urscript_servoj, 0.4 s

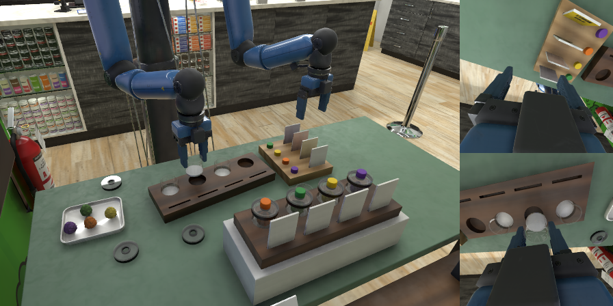R joints -14 0 107 0 -107 17, 422 -131 964, -1 -1 -100, -6 -100 1, 48. L joints 12 7 108 0 -114 -12, 456 297 1011, 0 0 -100, 0 -100 0, 94. Torso joints 830. Base. Camera 1057 -446 1466, -68 47 -56, 56 83 1
servoj([-0.2456, 0.0044, 1.8591, -0.0058, -1.8724, 0.2995]) # right
rq_move(124) # right
servoj([0.2109, 0.1174, 1.8795, -0.0009, -1.9965, -0.2119]) # left
rq_move(0) # left
set_torso([0.830])
set_base([0.000, 0.000, 0.0000])

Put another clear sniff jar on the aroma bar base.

servoj([-0.2546, 0.0098, 1.7993, -0.0015, -1.8142, 0.3103]) # right
rq_move(150) # right
servoj([0.2120, 0.1178, 1.8783, 0.0000, -1.9961, -0.2126]) # left
